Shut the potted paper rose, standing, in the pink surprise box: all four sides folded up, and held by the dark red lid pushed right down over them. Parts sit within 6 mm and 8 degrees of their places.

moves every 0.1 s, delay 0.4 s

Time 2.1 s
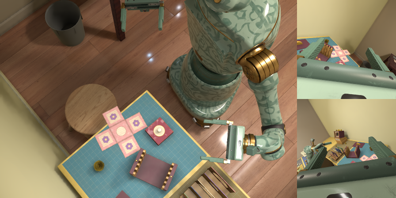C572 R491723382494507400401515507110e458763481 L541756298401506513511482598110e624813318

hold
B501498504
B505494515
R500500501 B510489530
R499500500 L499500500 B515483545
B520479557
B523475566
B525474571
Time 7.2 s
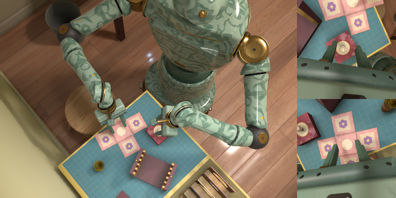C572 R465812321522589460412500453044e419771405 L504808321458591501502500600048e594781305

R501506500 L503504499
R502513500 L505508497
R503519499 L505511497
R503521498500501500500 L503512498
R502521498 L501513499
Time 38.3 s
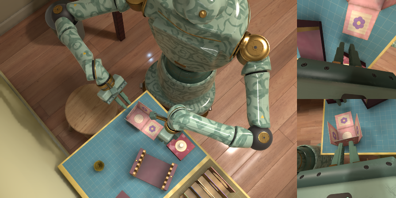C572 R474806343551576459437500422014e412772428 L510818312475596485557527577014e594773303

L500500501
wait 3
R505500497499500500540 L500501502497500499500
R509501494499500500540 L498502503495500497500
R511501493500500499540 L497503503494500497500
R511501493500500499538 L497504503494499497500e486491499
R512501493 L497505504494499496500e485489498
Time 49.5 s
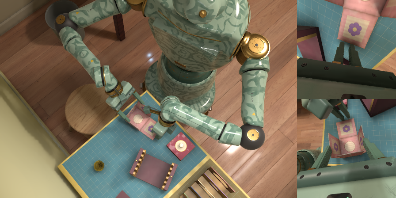C572 R483809337552574458437500422083e414776420 L506821315479594474558534574014e585764302

L479487516515502510500
L477493518515503507500
L475499519515504504500
L474507520513505501500
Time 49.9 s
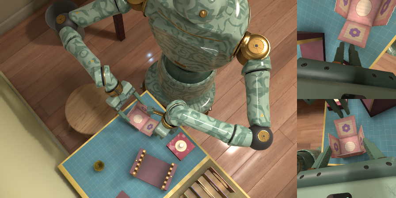C572 R483809337552574458437499422083e414776420 L503813317464593491554529579013e592767302

L475514519511505499500
L480524516509504496500
L486533511507504493500
L491531506504503495500
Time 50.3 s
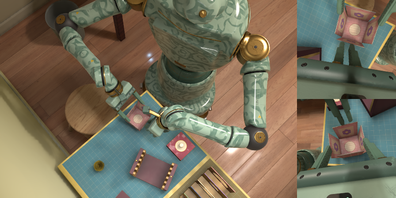C572 R483809337552574458437499422083e414776420 L494808324455589512555517582014e588773303

R500504500 L496524503501502498500
R500500501 L500515501
R499495501 L500505499500500500500
R498491502 L501503499
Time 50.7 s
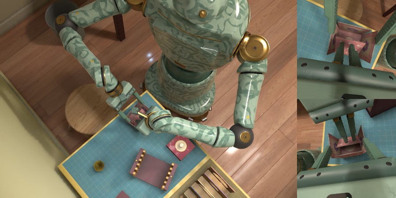C572 R483809337553574458438499422083e414776419 L485817331461588527561502579014e578778305

R497490502
R499494501e499492500
R500497500e499494500
R500499500
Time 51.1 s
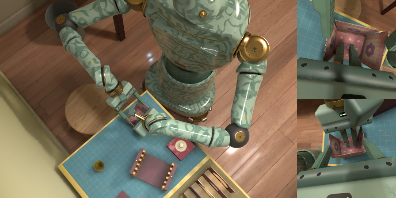C572 R483808337552574458437500422083e414776419 L484823332463588529562500578014e576781306

R500500500500499500500
R500500500
hold
R499499500
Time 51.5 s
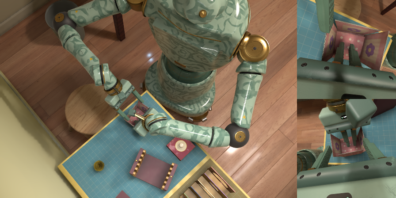C572 R482805337552574458437500422083e414773420 L484823332463588529562500578014e576781306

R495494498501502500500
R490490494501504501500
R480493485502509501500
R470498477503513502500
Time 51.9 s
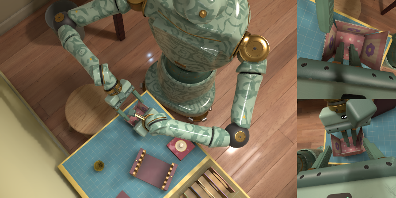C572 R482805337553574458438500421083e414773420 L484823332463588529562500578014e576781306

R464501471504517502500
R462501469505518502500
R461501468505519502500
R461501468504519503500 L501502499
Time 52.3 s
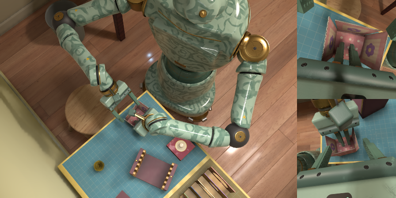C572 R476802333548576455431501428083e413771419 L484823332463588529562500578014e576781306

R464501467504518503500 L503496497
R468501466505518503500 L506488495
R473500463505519503500 L511477490
R479499460504519503500 L517472487501500501500
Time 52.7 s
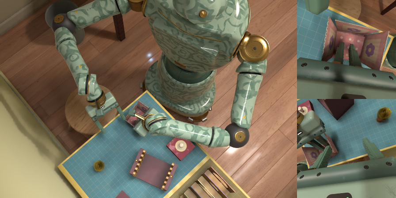C572 R459803321533580450415503448083e414769415 L484823332463588529562500578014e576781306

R489500455504519503500 L521472486503500504500
R499502451504518503500 L521475488506500507500
R506507454503516502500 L516479494508500509500
R508512461502513502500 L510482499508500510500
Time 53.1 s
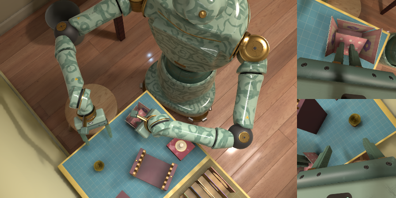C572 R446803306517585450404503472083e418765405 L488817329463588529562500578014e579778305

R505516477501507502500 L505486502506500508500
R502517491 L503490502504500506500
R500511500
R501504501 L500498501
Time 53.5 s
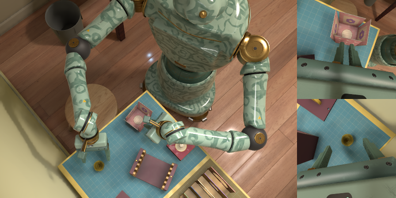C572 R445806287503588453400502496083e431762386 L495807325454581536562500579014e590776303

hold
hold
R499505500500501500475
R498509501
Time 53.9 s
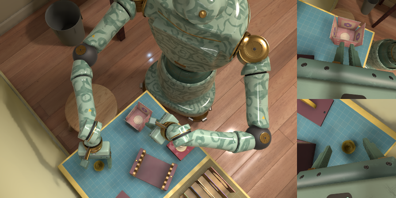C572 R445811283500588453400500500083e438764380 L496803325448576540562500579014e595778304

R499512501500500500500
R499512500
R500512500
R500512501
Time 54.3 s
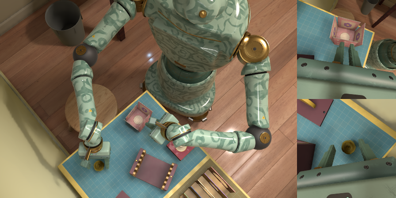C572 R445813283499588453400500501058e438765380 L496803325448576540562500579014e595778304

R500511501
R500510500
R501506500
hold
